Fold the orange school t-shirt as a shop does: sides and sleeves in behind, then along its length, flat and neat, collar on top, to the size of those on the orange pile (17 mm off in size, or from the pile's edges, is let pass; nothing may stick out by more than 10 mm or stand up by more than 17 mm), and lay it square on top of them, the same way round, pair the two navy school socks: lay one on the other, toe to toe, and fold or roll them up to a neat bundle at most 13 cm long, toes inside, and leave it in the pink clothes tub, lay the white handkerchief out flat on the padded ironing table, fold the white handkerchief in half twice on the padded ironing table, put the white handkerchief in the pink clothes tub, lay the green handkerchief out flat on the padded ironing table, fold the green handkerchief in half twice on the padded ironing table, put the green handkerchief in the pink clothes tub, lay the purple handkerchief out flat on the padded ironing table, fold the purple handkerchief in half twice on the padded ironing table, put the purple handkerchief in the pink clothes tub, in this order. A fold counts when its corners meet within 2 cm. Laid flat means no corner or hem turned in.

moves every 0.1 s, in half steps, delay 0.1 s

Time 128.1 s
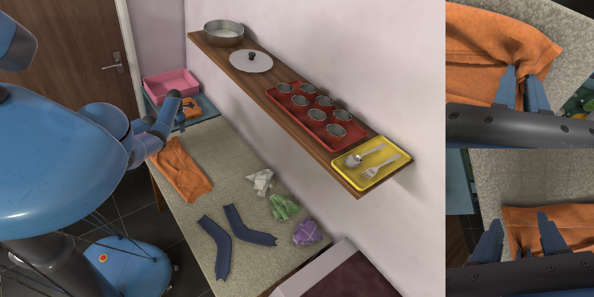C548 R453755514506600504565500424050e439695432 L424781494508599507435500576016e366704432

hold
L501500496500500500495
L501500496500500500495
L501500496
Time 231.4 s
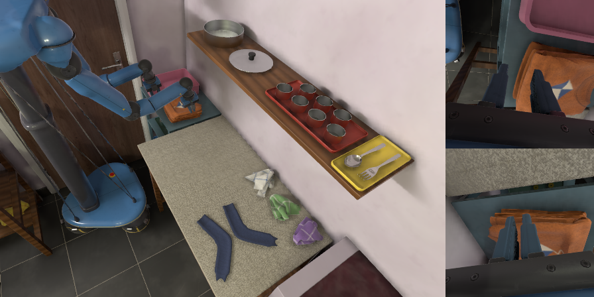C548 R470757556510596525416522451011e400707493 L410753578515598510583482552035e326718559

R547528524512502503500
R547528524510502502495
R549530525510500502500
R538530522508500500500
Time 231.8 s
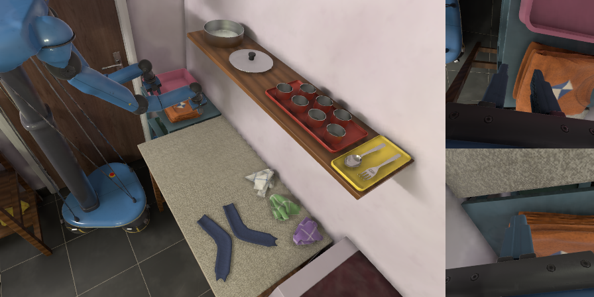C548 R480763561508594532415523453000e408701496 L410753578515598510583482552035e326718559

R517534513504500499500
R504538507
R502538507
R501530504
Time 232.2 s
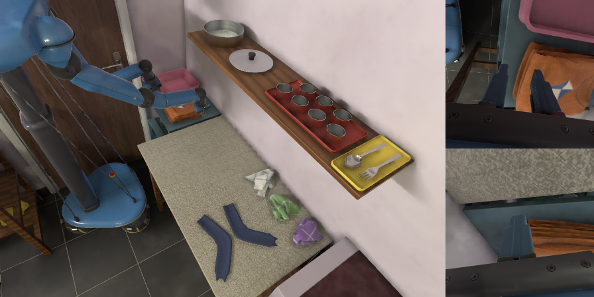C548 R484772564508593535415524454000e416692501 L410753578515598510583482552035e326718559

R500514502
hold
hold
hold
R495498505
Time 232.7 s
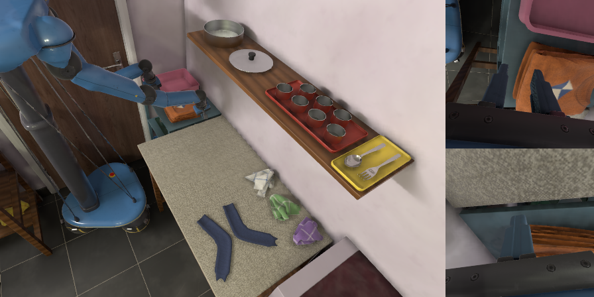C548 R484774564508593535415525454000e417690502 L410753578515598510583482552035e326718559

R491498512
R490498514
R492498515
R493498513
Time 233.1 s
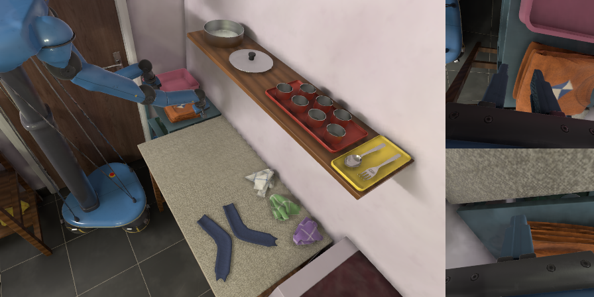C548 R483773566508593535415525454000e416690503 L410753578515598510583482552035e326718559

R493498511
R494496509
R494496509
R494496509
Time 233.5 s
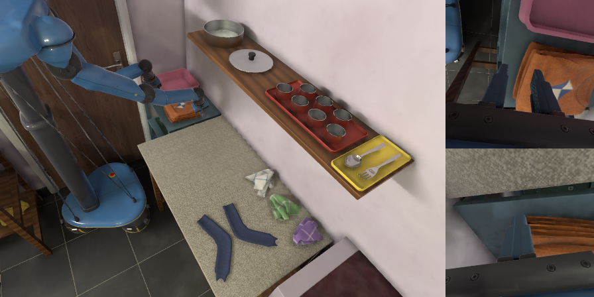C548 R481773569508593535415525454000e416690504 L410753578515598510583482552035e327718559

R494496509
R494498509
R494498509
R494496509
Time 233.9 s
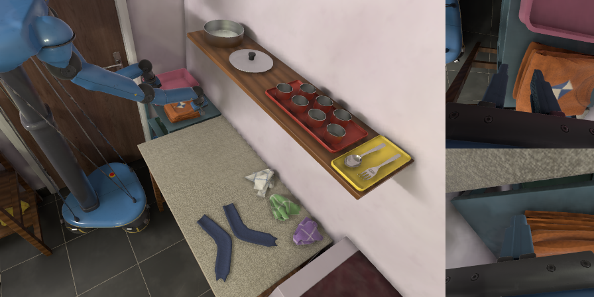C548 R480772571508593535415525454000e415690505 L410753578515598510583482552035e326718559

R494496509
hold
hold
R500500502
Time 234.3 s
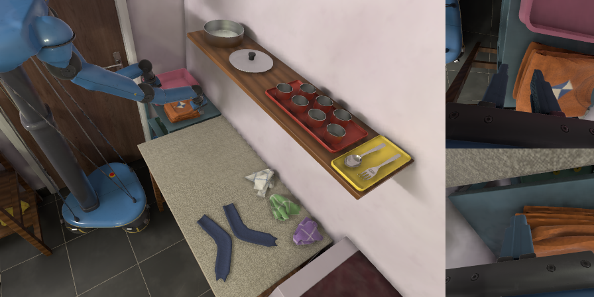C548 R479772572508593535415525454000e414690506 L410753578515598510583482552035e326718559

hold
hold
R508494484
R517488467
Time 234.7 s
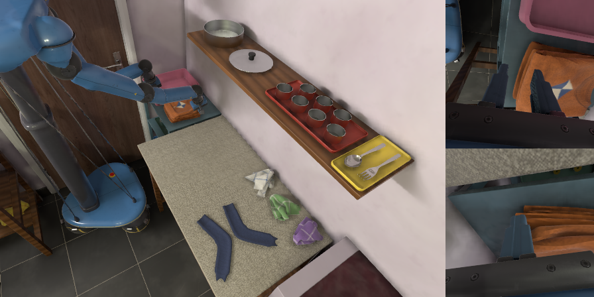C548 R479772572508593535415525454000e414690506 L410753578515598510583482552035e326718559

R505472464496500499500
R487452470493500496500
R476444473489500495500
R473446475488500497510
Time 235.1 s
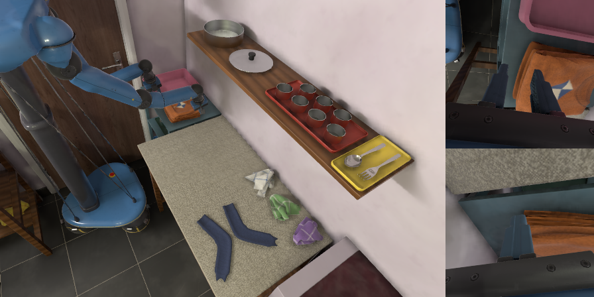C548 R480766565510594532415525453000e410698500 L411753578515598509583483552035e327718559

R467456483488500497509
R461468490488500497517
R458472494488500497500
R458472494489500495515
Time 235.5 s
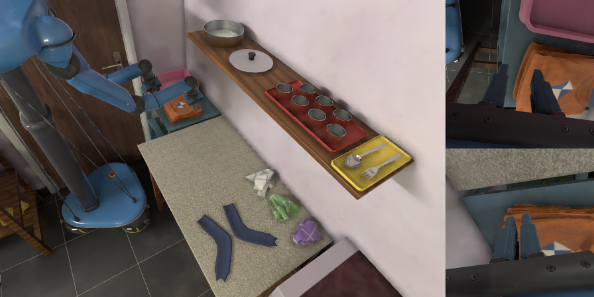C548 R472756561512596524416523451010e403704497 L410753578515598509583482552035e326718559

R456472493489500495500
R456472495488498497512
R456472495488500497500
R460474494490500498500
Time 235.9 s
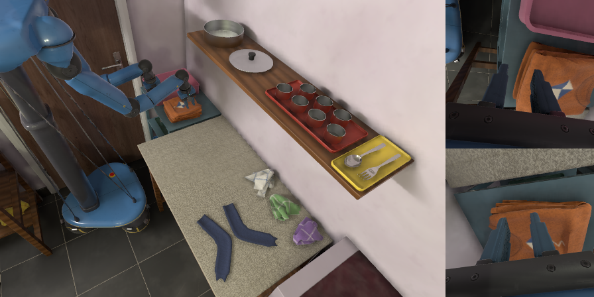C548 R463749560516597516417522449034e396707497 L410753578515598510583482552035e327718559

R476486496494500499500
hold
R500500500
hold
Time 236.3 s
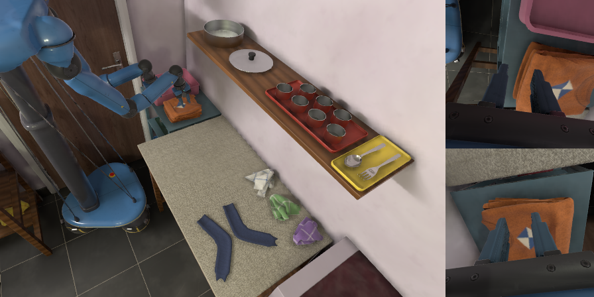C548 R457746559518598511417521448034e393709497 L410753578515598509583482552035e327718559

R500500500500502502500
R504500501503510511500 L498494500500500498500
R508500500508522518500 L498490501
R510500501509526523500 L500490502501500496500
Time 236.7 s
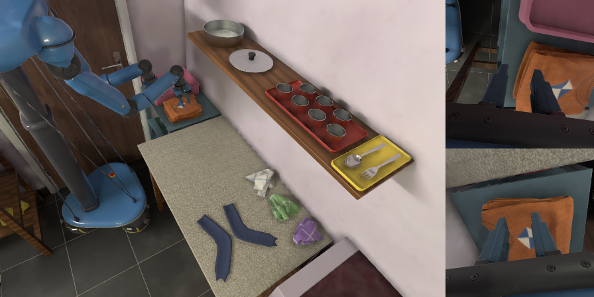C548 R458746559513598512413517453034e396707498 L410752578516598510583482552035e326719559

R510502501510526525500 L500488502503500497500
R510500502511528523500 L500488502503500497500
R510500502509528523500 L500490502503500497500
R510500502509526523500 L498490501503500497500
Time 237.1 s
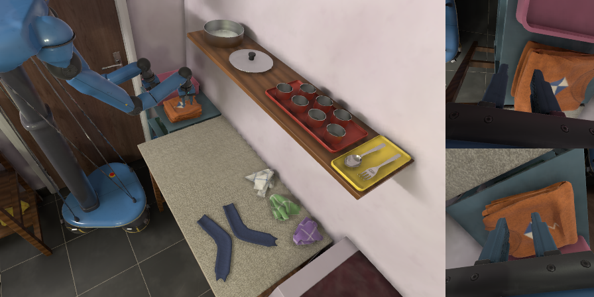C548 R460747560498598518403503474034e402703498 L410750579518598511583479552035e325719558

R510500502509526523500 L498488500501500496500
R510500502511526523500 L498488500501500496500
R512498503511526523503 L498488501503500497500
R512498503509528523500 L500488502503500497500
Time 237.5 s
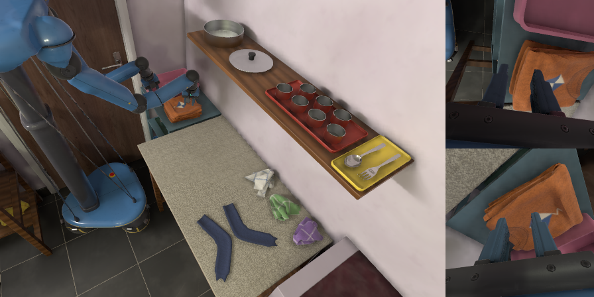C548 R462747560486596526401488491034e407701498 L410748579521597513582476552035e324719558

R512500503509528523500 L500490502
R512498503511526523500 L498490501501500496500
R512498503511526523500 L500488502503500495500
R512498503509526523500 L500488502
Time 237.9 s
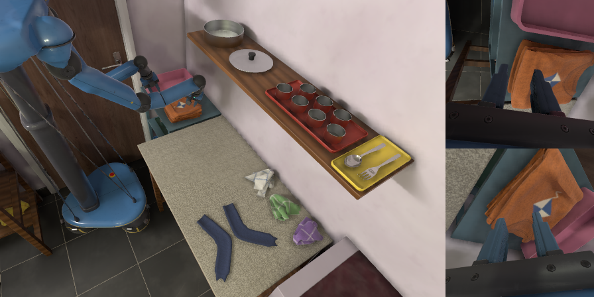C548 R465747561475590536405470510037e412698497 L410745579523596514582473551035e323719558

R512498503509526523500 L498488501503500497500
R512498503511528523500 L498488501
R514498503511528523500 L498488500501500496500
R514498503509526523500 L500488502501498496500
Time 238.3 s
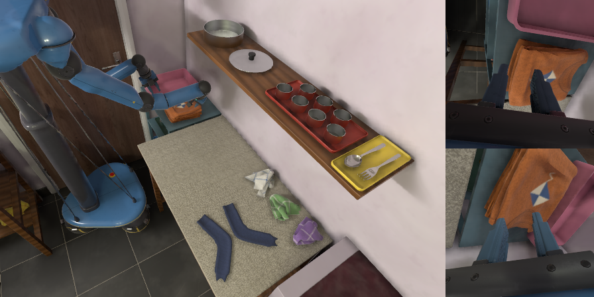C548 R468746562469582549416452526037e416695495 L409743580526595516581470551035e322720558

R514498503509526523500 L498490501503498497500
R514498503509526523500 L498490501503500497500
R514496503509526523500 L498488501503502497500
R516496504511528523500 L500488502503500497500
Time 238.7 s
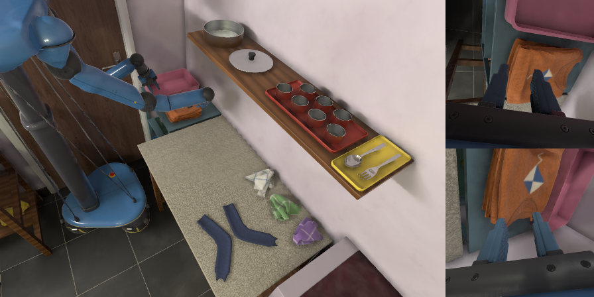C548 R471746563466572560433436538037e420693492 L409740580528594518579467551035e321720557

R516498504511528523500 L500488502501500496500
R516498504509526523500 L498488501501500496500
R516498504509526523503 L498488501503500497500
R516498504509528523500 L500488502503500497500
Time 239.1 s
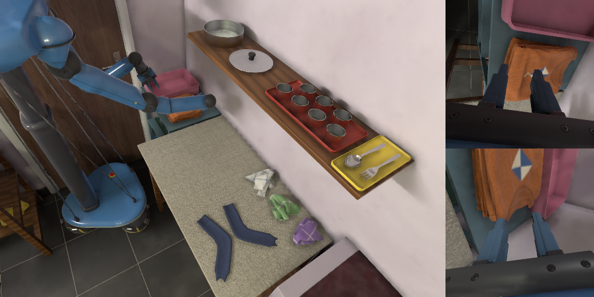C548 R475746564468561572455423545037e422692490 L409738581531593519579464550035e321720557

R516496502509528523500 L500490502501500496500
R516496502511526523500 L498490501501500496500
R516498502509524521500 L498488500503500497500
R510500501505516512500
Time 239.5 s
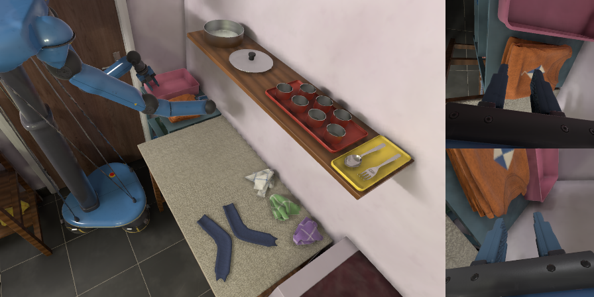C548 R478745564474550583480413546040e422692488 L409735581534592520578461549035e320720557

hold
hold
hold
hold
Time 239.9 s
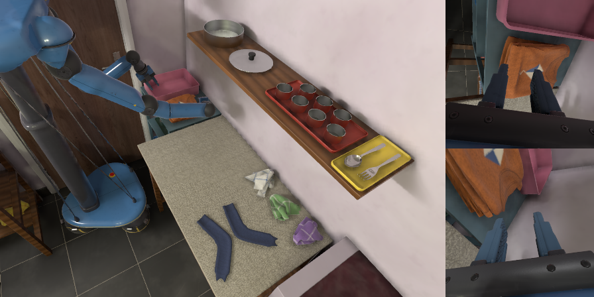C548 R480745564477547585488412545040e422693487 L409735581534591521577459549035e320720557

hold
R500502500 L500504500
R500514500e502514500 L500516500e500516500
R500532500e502532500 L498530500e500534500
R500546500e504538501 L500544500e498542500
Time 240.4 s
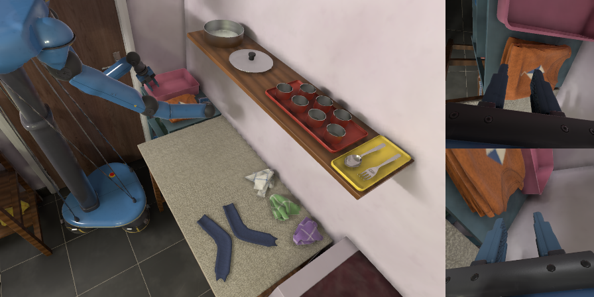C548 R479748564477547585488412545040e422694487 L408738581534591521577460549035e319721557

R500548500e506534501 L502548500e496542499
R500544500e504534501 L500544500e498540500
R500538500e502538500 L498538500e500540500
R498538500e500540500 L498538500e500540500
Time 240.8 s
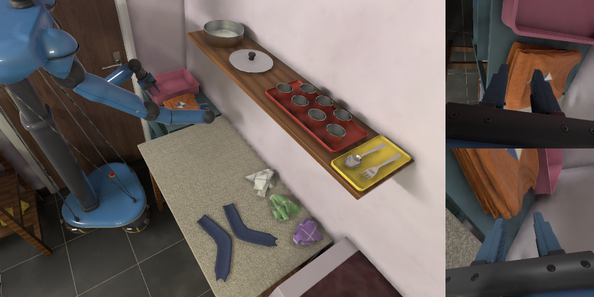C548 R480759564477547585488412545040e423705487 L409749581534591521577460549035e319733557

R498536500e500540500 L500536500e502538500
R500526500e496544499 L500526500e506538501
R500512500e494532499 L500510500e508524502
hold
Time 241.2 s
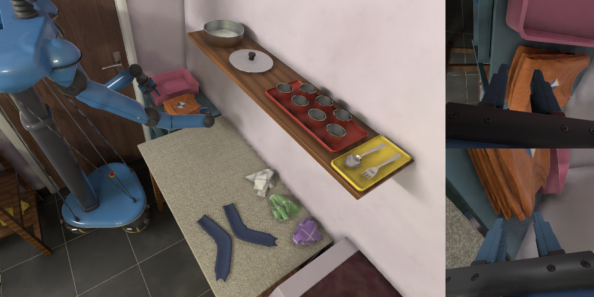C548 R480765564477547585488412545040e422712487 L408755581534591521577460549035e319739557

hold
L498502500
hold
hold
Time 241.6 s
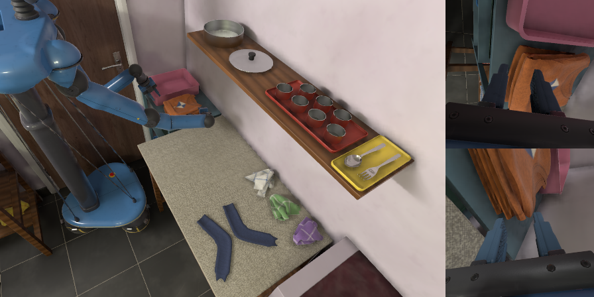C548 R479765564477547585488412545040e422713487 L408754581534591521577459549035e320740557

R500504506
R499508512
R498510516
R497508514
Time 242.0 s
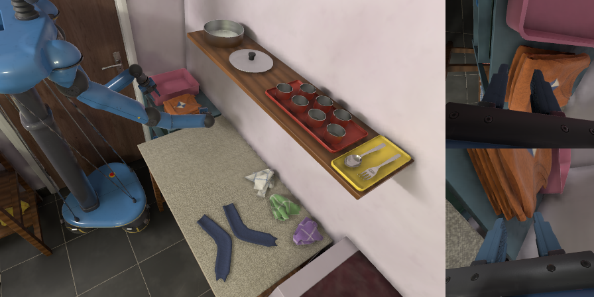C548 R479766566477547585488412545040e423712488 L409755581534591521577460549035e320740557

R498504508
hold
R500500500
hold
hold
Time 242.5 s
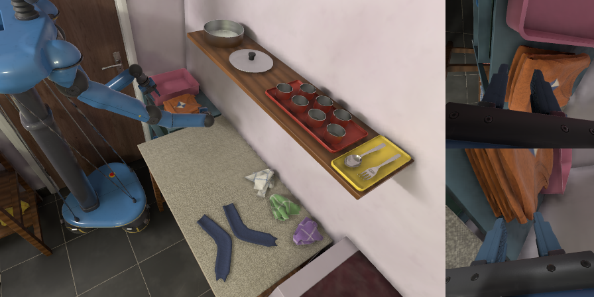C548 R479767568477547585488412545040e424710490 L409755581534591521577460549035e319740557

R497496503
R494494509
R494494509
R494494509
R494494509
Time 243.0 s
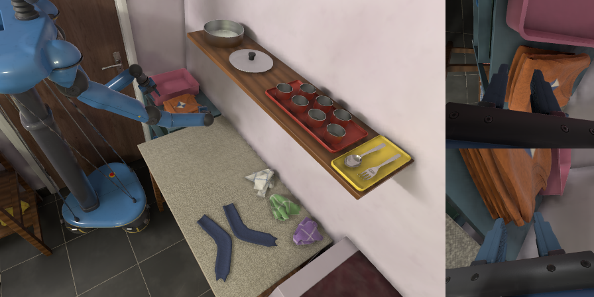C548 R478766569477547585488412545040e423711490 L408755581534591521577460549035e319740557

R496494509
R497496505
hold
hold
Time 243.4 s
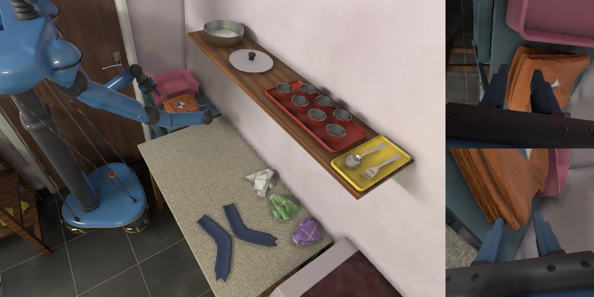C548 R477765571477547585488412545040e421712490 L409755581534591521577460549035e319740557

R497496503
R497494505
R494496507
R494498509
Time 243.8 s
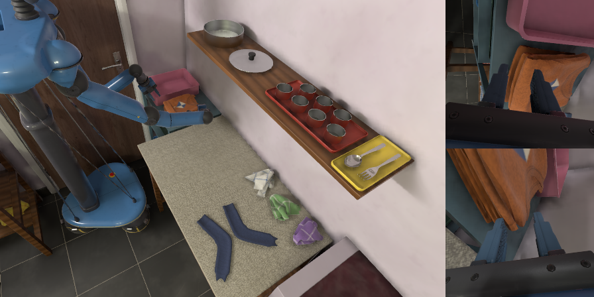C548 R477765572477547585488412545040e420713490 L409755581534591521577460549035e320740557

R496498509
R496498507
R494500507
R494500507
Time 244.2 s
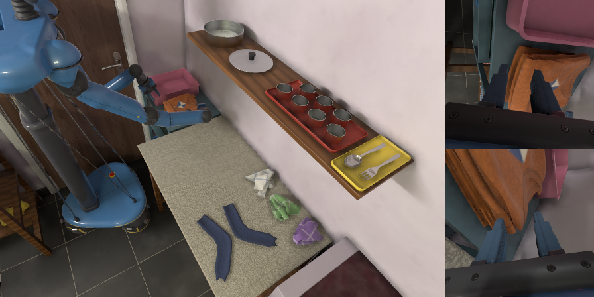C548 R476764573477547585488412545040e420713491 L408755581534591521577460549035e319740557

R494500507
R494500509
R496500509
R496500507
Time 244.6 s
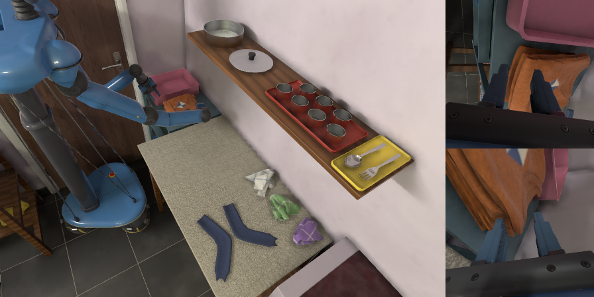C548 R475765575477547585488412545040e419714492 L409755581534591521577460549035e320740557

hold
hold
R500498500
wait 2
R504500493
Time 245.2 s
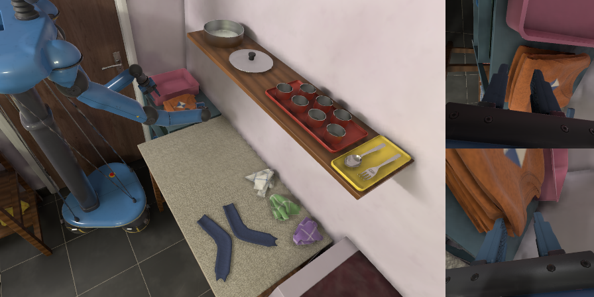C548 R474765576477547585488412545040e419714492 L409755581534591521577460549035e319740557

R507502487
R510502484
R510500484
R510500484
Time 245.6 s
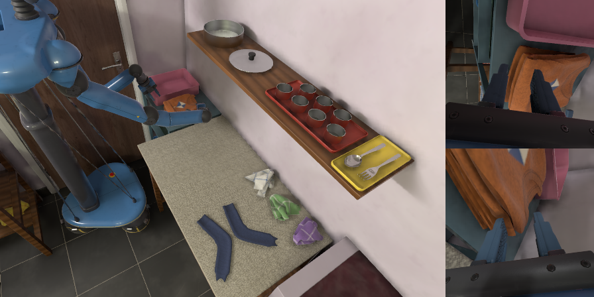C548 R476765574477547585488412545040e420713491 L408755581534591521577460549035e319740557

R508502485
R504500491
hold
hold
